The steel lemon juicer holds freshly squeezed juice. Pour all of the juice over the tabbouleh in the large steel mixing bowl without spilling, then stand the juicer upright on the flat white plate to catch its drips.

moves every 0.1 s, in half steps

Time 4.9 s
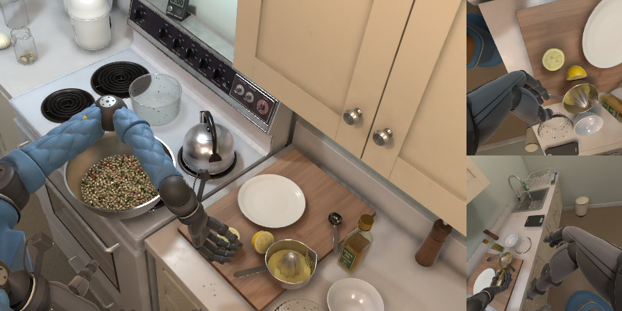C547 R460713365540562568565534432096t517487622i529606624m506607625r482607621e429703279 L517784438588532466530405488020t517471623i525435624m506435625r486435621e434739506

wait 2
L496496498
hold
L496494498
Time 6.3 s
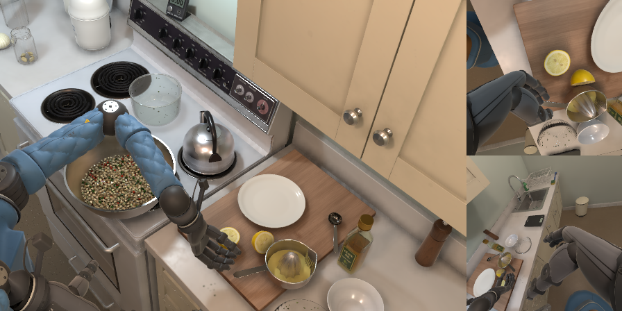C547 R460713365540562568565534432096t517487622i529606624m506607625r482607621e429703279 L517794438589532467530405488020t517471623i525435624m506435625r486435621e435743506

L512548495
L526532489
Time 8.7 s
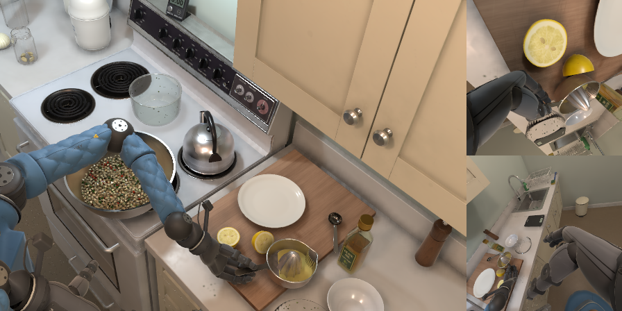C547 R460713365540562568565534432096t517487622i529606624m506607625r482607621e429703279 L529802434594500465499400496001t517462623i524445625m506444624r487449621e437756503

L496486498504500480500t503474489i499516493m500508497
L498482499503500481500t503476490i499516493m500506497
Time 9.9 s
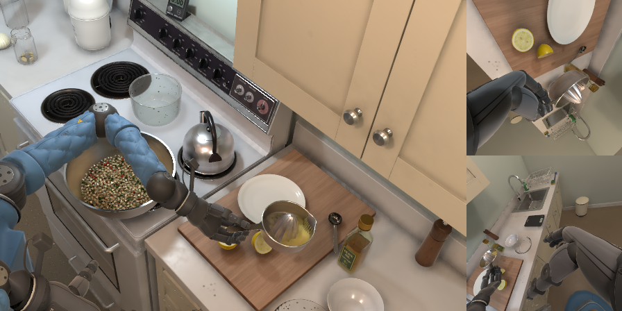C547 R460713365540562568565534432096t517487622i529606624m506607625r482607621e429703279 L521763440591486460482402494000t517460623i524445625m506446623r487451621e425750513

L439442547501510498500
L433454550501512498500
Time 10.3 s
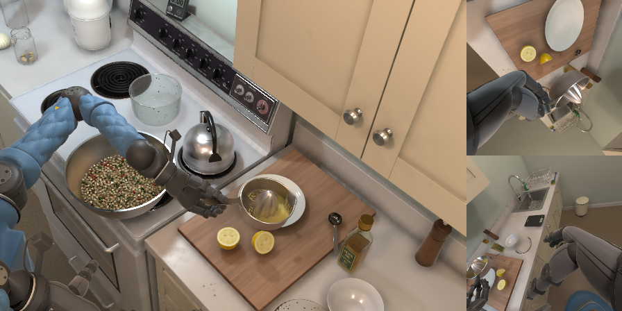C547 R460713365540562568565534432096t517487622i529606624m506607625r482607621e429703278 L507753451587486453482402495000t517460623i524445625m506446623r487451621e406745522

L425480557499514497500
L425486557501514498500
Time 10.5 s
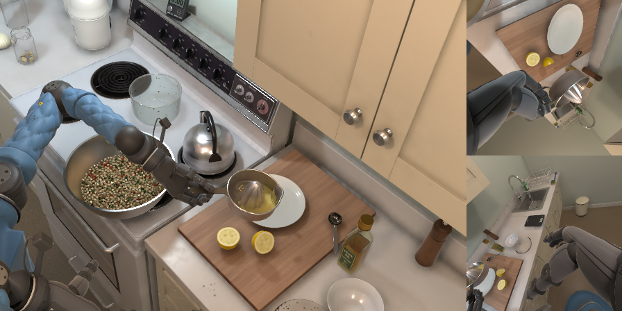C547 R460713365539562568565534432096t517487622i529606624m506607625r482607621e429703278 L498751457585486449482402497000t517460623i524445625m506446623r487451621e393744525

L423490556500514500500e389500509
L423494556500512500500e389508500
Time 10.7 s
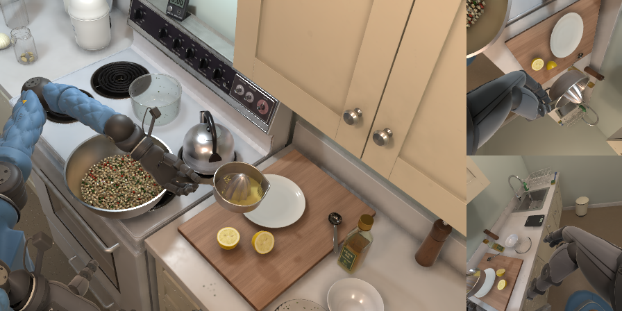C547 R460713365540562568565534432096t517487622i529606624m506607625r482607621e429703279 L490750464582487444482402497000t517460623i524445625m506446623r487451621e381744526

L425498557501512498500
L424502559501514498500
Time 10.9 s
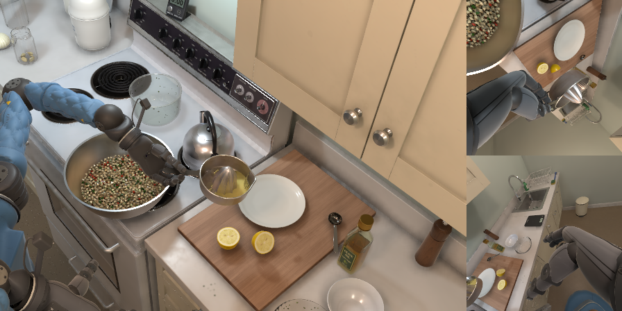C547 R460713365539562568565534432096t517487622i529606624m506607625r482607621e429703279 L481750470580487441482402498000t517460623i524445625m506446623r487451621e368745525

L424504559500514500500
L423504556500514500500e421530474
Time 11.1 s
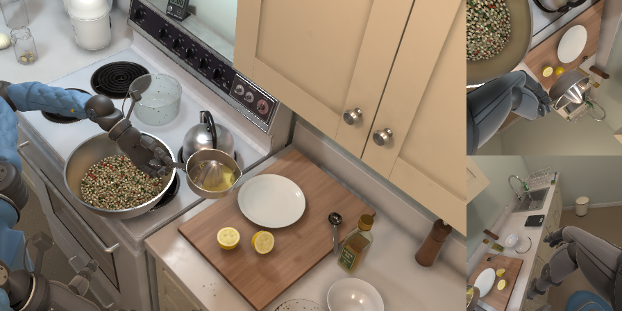C547 R460713365539562568565534432096t517487622i529606624m506607625r482607621e429703279 L473751476576487437482402499000t517460623i524445625m506446623r487451621e357746523

L423506556500514500500e429538472
L423508556500512500500e437534469
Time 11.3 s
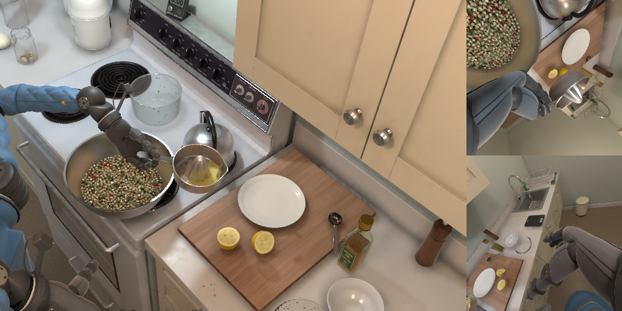C547 R460713365539562568565534432096t517487622i529606624m506607625r482607621e429703278 L464751483573487433483402500000t517460623i524445625m506446623r487451621e349751519

L425508557499512502500e445534471
L423510556501514503500
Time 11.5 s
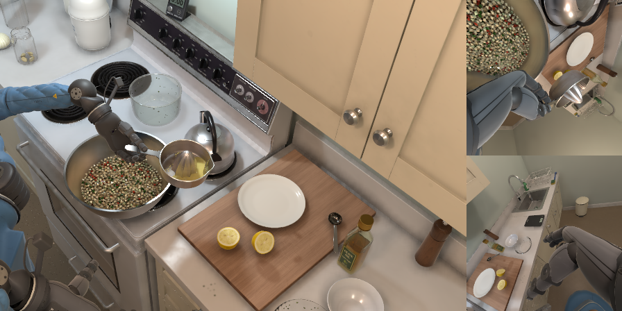C547 R460713365540562568565534432096t517487622i529606624m506607625r482607621e429703279 L456752489570488430484401501000t517460623i524445625m506446623r487451621e342754516

L423512556502514501500
L423514556501512503500
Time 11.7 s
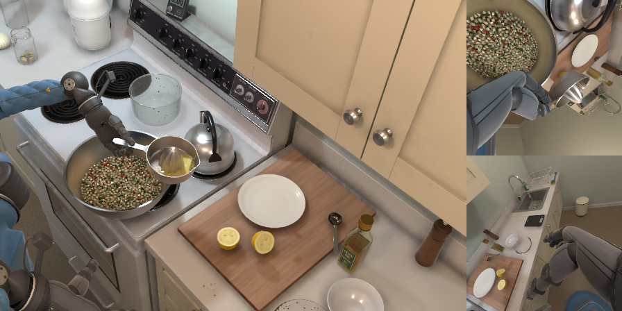C547 R460713365540562568565534432096t517487622i529606624m506607625r482607621e429703278 L447754495566489426484401501000t517460623i524445625m506446623r487451621e338757513

L424512555501512503500t502477489m500505498
L424512555501514503500
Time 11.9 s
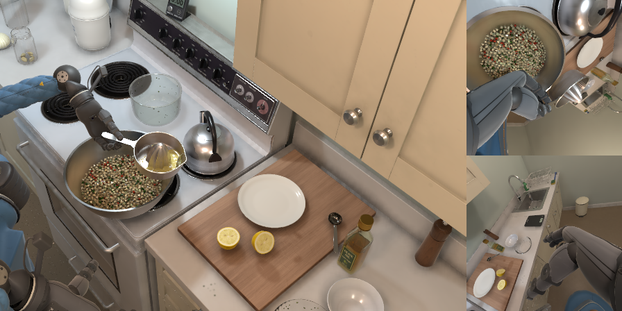C547 R460713365540562568565534432096t517487622i529606624m506607625r482607621e429703278 L438756501563490423486401502000t517460623i524445625m506446623r487451621e334758510

L423514556500514504500e484508487
L424516555502512505500e489504492
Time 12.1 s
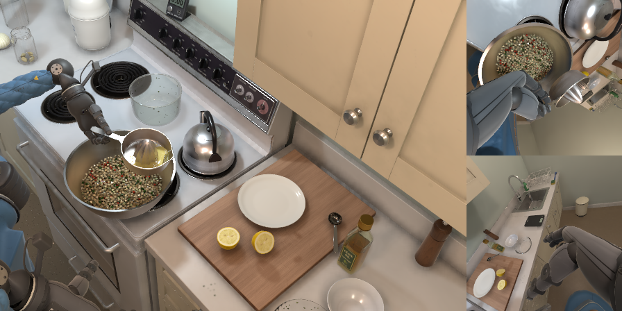C547 R460713365540562568565534432096t517487622i529606624m506607625r482607621e429703278 L430757507559491420487401502000t517460623i524445625m506446623r487451621e332758508

L428514550502512505500e494500495
L434512544501510507500e497496501
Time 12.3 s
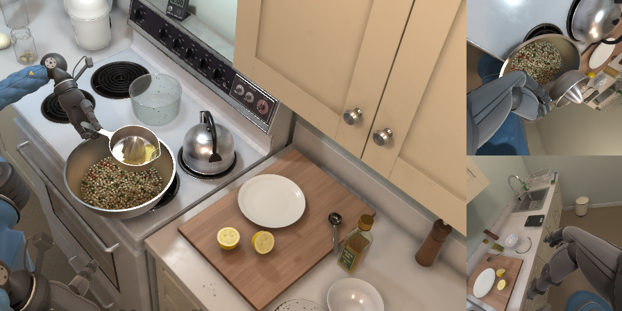C547 R460713365540562568565534432096t517487622i529606624m506607625r482607621e429703279 L422759513556492417490401502000t517460623i524445625m506446623r487451621e331759508

L441510539503510508500
L451508533504508509500
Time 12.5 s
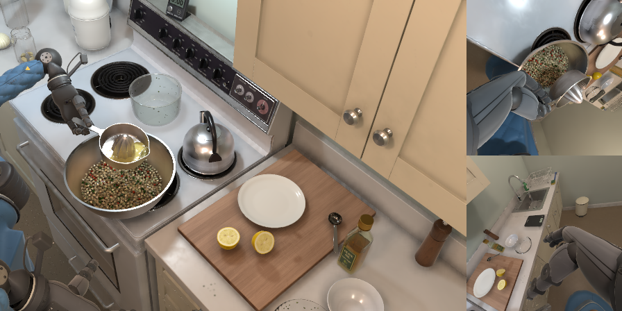C547 R460713365540562568565534432096t517487622i529606624m506607625r482607621e429703278 L415761517553495415493400502000t517460623i524445625m506446623r487451621e331758507

L467504523503506511500
L479502514503504511500e502470505
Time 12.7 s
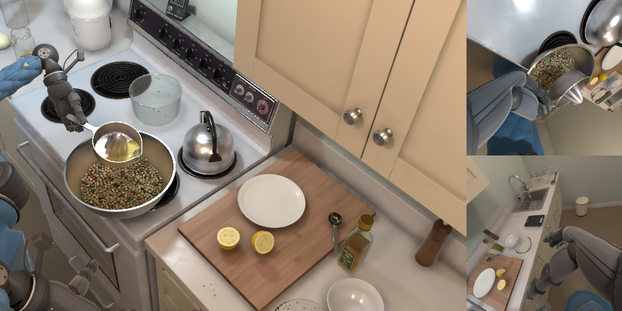C547 R460713365540562568565534432096t517487622i529606624m506607625r482607621e429703278 L411762520551498414497400500000t517460623i524445625m506446623r487451621e331756508

L490500506503502508500e500466504
L496498500503500504500e499478502
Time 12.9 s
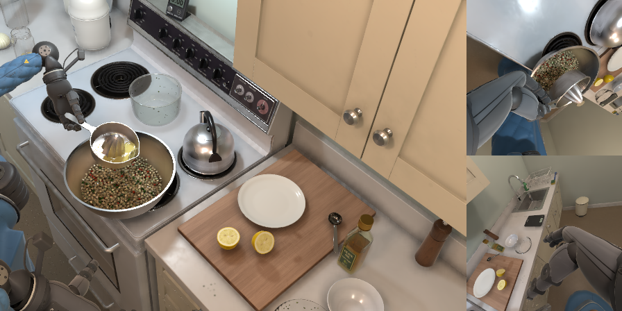C547 R460713365540562568565534432096t517487622i529606624m506607625r482607621e429703278 L410762521550501413500400499000t517460623i524445625m506446623r487451621e330752508

Le498490499
hold
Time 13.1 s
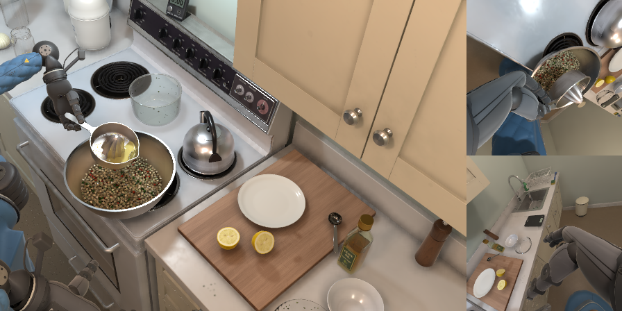C547 R460713365540562568565534432096t517487622i529606624m506607625r482607621e429703278 L410762521550502414501400498000t517460623i524445625m506446623r487451621e330751508

hold
hold
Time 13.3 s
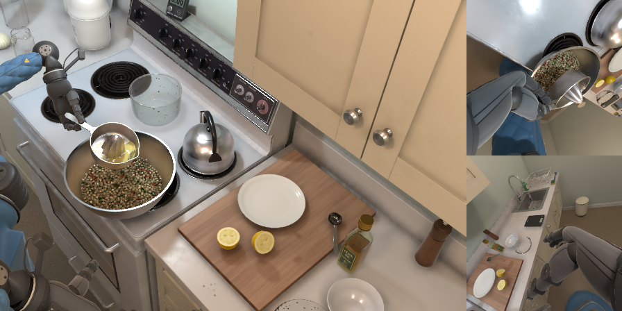C547 R460713365540562568565534432096t517487622i529606624m506607625r482607621e429703279 L410762521550502414501400498000t517460623i524445625m506446624r487451621e330750508

hold
hold
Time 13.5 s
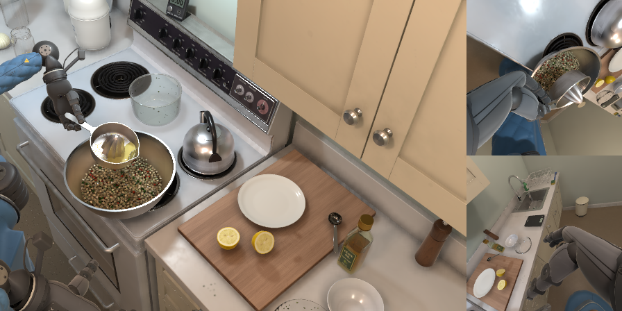C547 R460713365540562568565534432096t517487622i529606624m506607625r482607621e429703279 L410762521550502414501400498000t517460623i524445625m506446624r487451621e330750508

hold
hold
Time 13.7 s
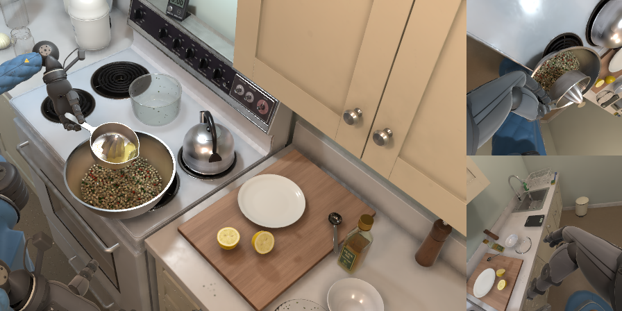C547 R460713365540562568565534432096t517487622i529606624m506607625r482607621e429703279 L410762521550502414501400498000t517460623i524445625m506446624r487451621e330750508

hold
hold
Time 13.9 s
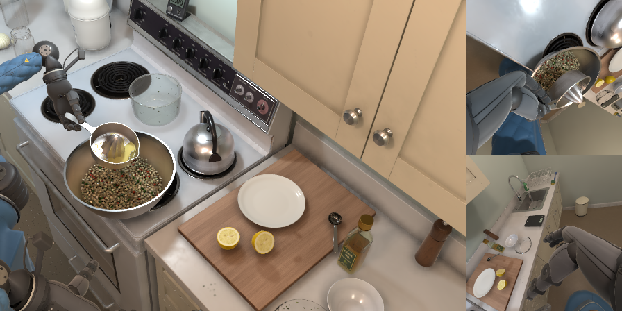C547 R460713365540562568565534432096t517487622i529606624m506607625r482607621e429703279 L410762521550502414501400498000t517460623i524445625m506446623r487451621e330750508

hold
hold
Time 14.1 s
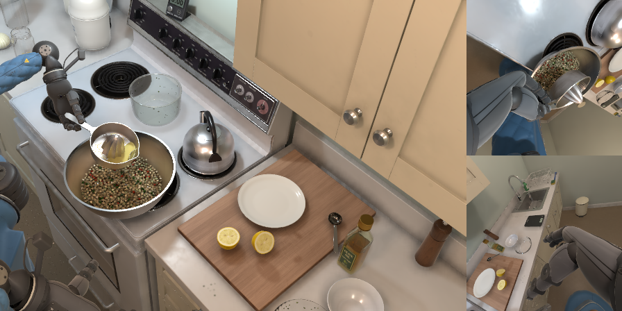C547 R460713365540562568565534432096t517487622i529606624m506607625r482607621e429703279 L410762521550502414501400498000t517460623i524445625m506446624r487451621e330750508

hold
hold
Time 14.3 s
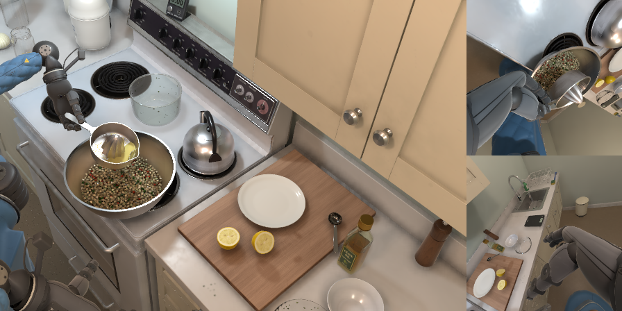C547 R460713365540562568565534432096t517487622i529606624m506607625r482607621e429703279 L410762521550502414501400498000t517460623i524445625m506446624r487451621e330750508

Lt501477490
hold
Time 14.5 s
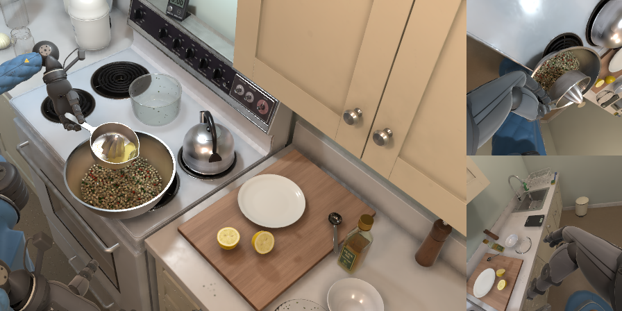C547 R460713365540562568565534432096t517487622i529606624m506607625r482607621e429703279 L410762521550502414501400498000t517460623i524445625m506446624r487451621e330750508

L497494496500500500500
L497492494501498503500
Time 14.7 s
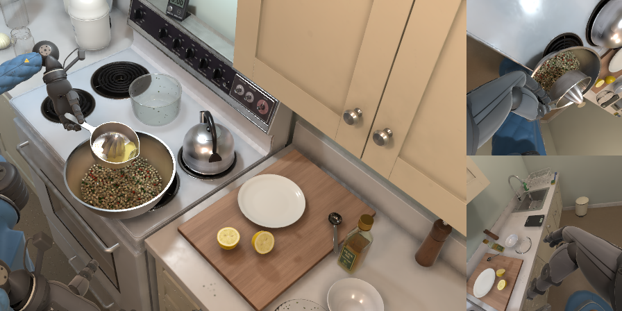C547 R460713365540562568565534432096t517487622i529606624m506607625r482607621e429703279 L410762521550502414501400498000t516460623i524445625m506446624r487451621e330750508

L496486486503496508500
L494482481504494514500
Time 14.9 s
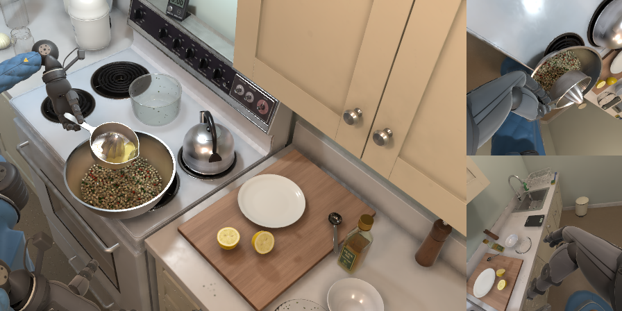C547 R460713365540562568565534432096t517487622i529606624m506607625r482607621e429703279 L410761520551505414505400497000t516460623i524445625m506446624r487451621e329749508

L495476475508490520500
L497472471508488524500
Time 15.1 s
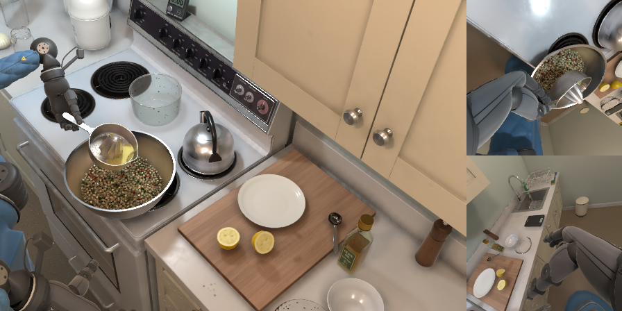C547 R460713365540562568565534432096t517487622i529606624m506607625r482607621e429703278 L410759517554511417513401495000t516460623i524445625m506446624r487451621e328745506

L499470468507488529500
L501470464507486529500
